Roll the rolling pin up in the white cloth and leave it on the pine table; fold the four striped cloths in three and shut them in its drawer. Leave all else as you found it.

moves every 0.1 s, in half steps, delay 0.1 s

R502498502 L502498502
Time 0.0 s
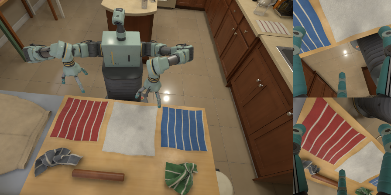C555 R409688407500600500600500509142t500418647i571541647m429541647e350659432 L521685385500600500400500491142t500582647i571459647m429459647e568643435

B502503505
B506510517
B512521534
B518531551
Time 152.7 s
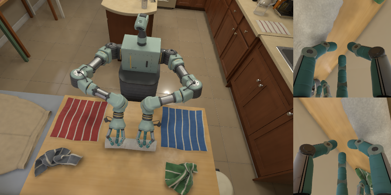C555 R474723329495567426589537527024t500480646i518510647m483510647e415675406 L514723327494567426584463460024t500521647i517490647m483490647e584672394

R503504527 L501502526
L500502514
R499500508
hold
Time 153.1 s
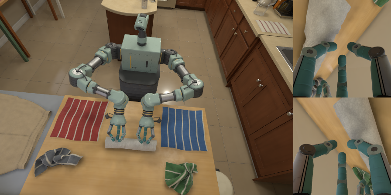C555 R474724333495567426589537527023t500480646i517510647m483510647e414675406 L515724331495567426584463460024t500521647i517490647m483490647e585672395

hold
hold
R500506502 L500506502
R500514502 L500514502
R500522502 L500522502
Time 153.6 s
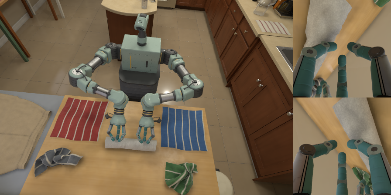C555 R474725333495567426589537527023t500480646i517510647m483510647e414675406 L515725331495567426584463460024t500521647i517490647m483490647e585673395

R500524502 L500524502
R502522502 L500522502
R502516502 L500516504
L502510504
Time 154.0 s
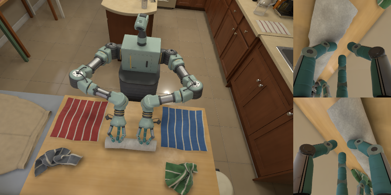C555 R474729333494567426589537527023t500480646i517510647m483510647e414678406 L515729331495567426584463460024t500521647i517490647m483490647e584675394

R500504502 L502504502
R500500498 L500500498
R499498492 L501498492
R500496484 L500496484
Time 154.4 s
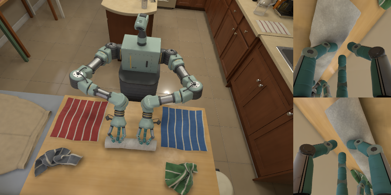C555 R474729333495567426589537527023t500480646i516509646m483510647e414678406 L515729331495567426584463460023t500521647i516490646m483490647e584676394

R498496478e511502495 L498496478i502500500
R499496474i502501500 L499496474
R497496472 L499496472i503499501
R499496470 L499496470
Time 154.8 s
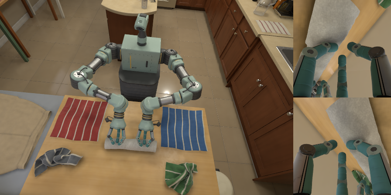C555 R474729329494567426589537527022t500480646i516509646m483510647e415678405 L515729328495567426584463460023t500521647i515491646m483490647e584676394

R499496470i503501501 L499496470i504498502e488502497
R497496470i504502502 L498496468e483506494
R497496470 L500496468i505498502e483506494
R497498470 L498498468
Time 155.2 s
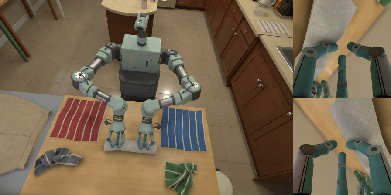C555 R474728323495567426589537527022t500480646i516510646m483510647e417679404 L514728322495567426584463460023t500521647i516491646m483490647e582677393

R500498468i504502502 L500498468
R500498468 L499498470i505498502
R499498470 L499500470
R497500470i505502502 L499500470
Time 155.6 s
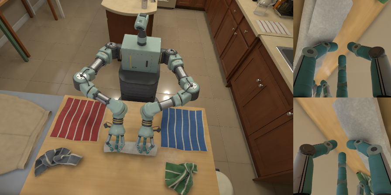C555 R474728319494567426589537527022t500480646i516509646m483510647e419680403 L514728317495567426584463460023t500521647i517491647m483490647e580678392

R499500472 L499502470i505497501
R499502472 L499502472
R497504472 L499504472
R497506470i504503501 L497506470
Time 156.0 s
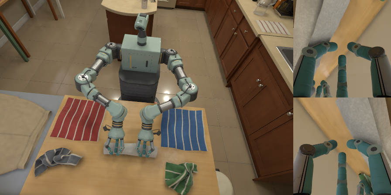C555 R473728314495567426589537527023t500480646i517509647m483510647e422681402 L514728312494567426584463460024t500521647i517491646m483490647e577679392

R498508468 L500506468
R500508468i505503501 L498508468
R499508470 L497508470
R497508472 L499508470i505497502
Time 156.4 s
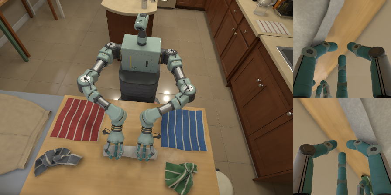C555 R473728309495567426589537527023t500480646i516510646m483510647e425683401 L514728307495567426584463460024t500521647i517491646m483490647e575681391

R497506470i505503501 L499506470
R497508470 L499506470
R497508470 L497506470
R499508470i505502501 L497506470
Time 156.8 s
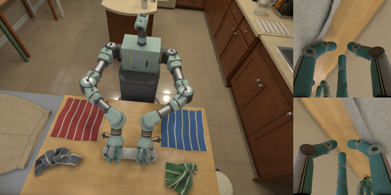C555 R473729304495567426589537527024t500480646i517511647m483510647e428684400 L514729302495567426584463460025t500521647i519489647m483490647e572682390

R499508472 L499506472i503498500
R499508476 L499506476i502498500
R498506480 L498506480i501499500
Ri504501501
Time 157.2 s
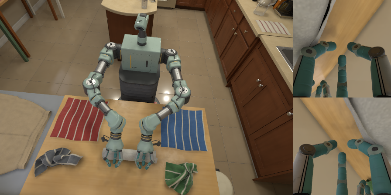C555 R473730299495567426589537527024t500480646i518510647m483510647e433686399 L514730298495567426584463460025t500521647i519489647m483490647e568684390

R498504496 L498502496
Ri503501501
Li501500500
Ri502500500
Ri501500500 Li500500499
R500500502 L500498502
R500494502 L500492502
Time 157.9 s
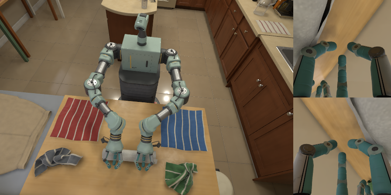C555 R473730298494568426589537527024t500480646i518511647m483510647e434687399 L513730296494567426584463460024t500521647i518490646m483490647e567685390

R500484502i501500500 L500482502i500499500
R500474504 L500472504
R500464514 L500464516
R502462534i499499500 L502462534i500501501
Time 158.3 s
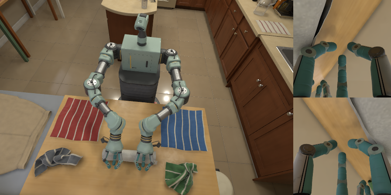C555 R473729298494567426589537527024t500480646i519511647m483510647e434686399 L513728296495567426584463460025t500521647i518489646m483490647e567684390

R502466557i498499500 L502466557e530468505
R504472575 L504472573i499501500
R503480579e452468517 L503482579
R504490573e462474514 L504490573
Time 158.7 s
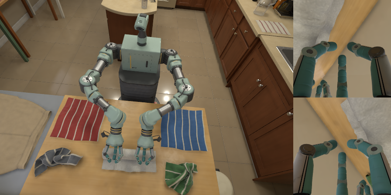C555 R473724305495567426589537527023t500480646i518510647m483510647e428682400 L514724304494567426584463460024t500521647i518490647m483490647e572679391

R502496557e471488511 L504498557
R501504542e481500506 L503504541
R501504526e490506503 L501504526
Re498506500
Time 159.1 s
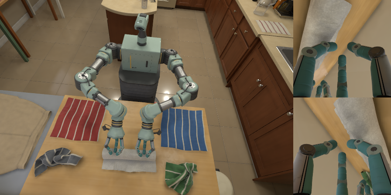C555 R473723314495567426589537527023t500480646i517510647m483510647e422678403 L514723313495567426584463460024t500521647i517490647m483490647e578676392

hold
hold
hold
R495502506494500501500 L504502504494500499500
R489508507486500500500 L503510506486500500500
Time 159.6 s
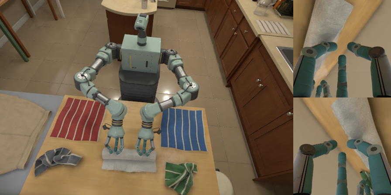C555 R473724315494567426589537527023t500480646i517510647m483510647e421678403 L514724314495567426584463460024t500521647i517490647m483490647e578676392

R485518508473500503500e477524505 L505518509474500501500
R485522508468500502500e481512506 L503522510468500502500e512512501
R491522507474500501500e492502503 L503522510473502503500e504502500
R495518506e500496500 L501518508e494494499
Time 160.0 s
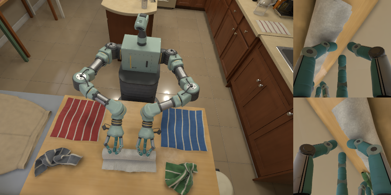C555 R471727316494557418588542522023t500480646i517510647m483510647e418680404 L515727314494557418584459466024t500521647i517490647m483490647e581678393

R500512504 L502512504e494494499
R500508502 L502508502498500500500e490502497
R500502498 L500502498
R501500492i501501500 L499500492
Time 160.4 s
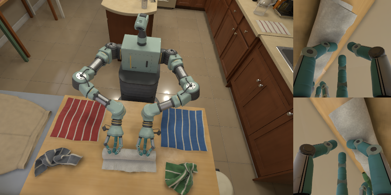C555 R471728316494553415589542520022t500480646i516509647m483510647e418679404 L515728315493553415584458467024t500521647i517490646m483490647e580676393

R500498484i502502500 L500498484i501499501
R498496478 L498496478i502499501
R499494472i503503501 L499494472
R497494470 L499494470i503498502
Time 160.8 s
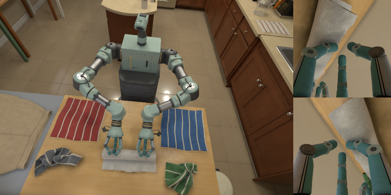C555 R471728313494553416589542520021t500480646i515508645m483510647e419680403 L515728312494553415584457467022t500521647i515491646m483490647e579677392

R499494470i504503502 L499494470i504498502
R499494470i505503502 L499494470
R499494470i505503502 L499494470i504498501
R497496470i505503502 L500494468i505497501
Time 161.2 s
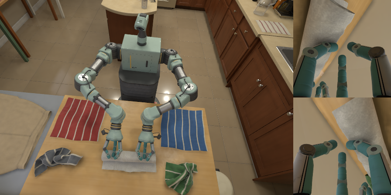C555 R471727308494553416588542520022t500480646i516509646m483510647e422681402 L515728307494553415584457467023t500521647i516491646m483490647e577679392

R497496470i505504502 L497494470
R497496470 L497496470
R499496470i505503502 L497496470
R499498470i505503502e527508491 L499498470e474510495
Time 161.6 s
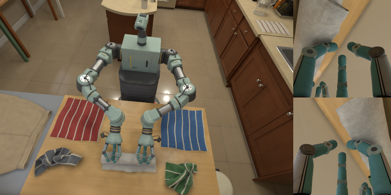C555 R470727304494553416588542520023t500480646i516510646m483510647e424682402 L514727303494553415584457467024t500521647i517491646m483490647e575680391

R499500470i505503502 L499500470i504497502
R499502472 L499500472
R499502472i505503501 L499500472
R497502470 L499502470
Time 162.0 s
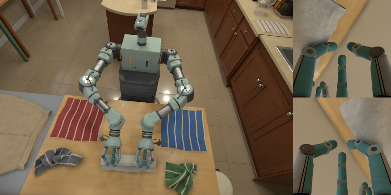C555 R470726298494553416588542520023t500480646i517510647m483510647e428683400 L514726297494553415584457467024t500521647i517490647m483490647e571681390

R498504468 L500504468
R498506468 L498504468i504498501
R497504470 L497504470
R499504470i506503502 L497502470
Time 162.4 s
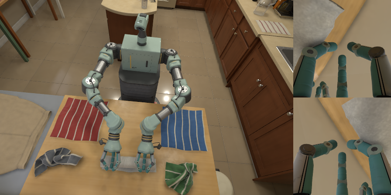C555 R470727293494554416589542520023t500480646i517510646m483510647e433685399 L514727292494553415584457467024t500521647i517490647m483490647e568683390

R499504470 L497502470
R499506470 L500504468
R497506470 L500504468
R497504470 L499502470
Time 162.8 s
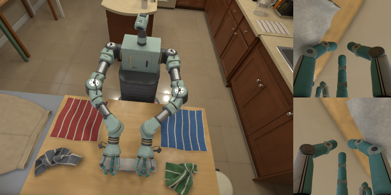C555 R470727288494554416588542520024t500480646i518510647m483510647e438687398 L514727286494553416584457467024t500521647i518490647m483490647e563685389

R497504470 L497502470
R497504470 L497502472i502498500
R499506474i502502500 L499504476i502499500
R498506482i502501500 L498504482i501499500
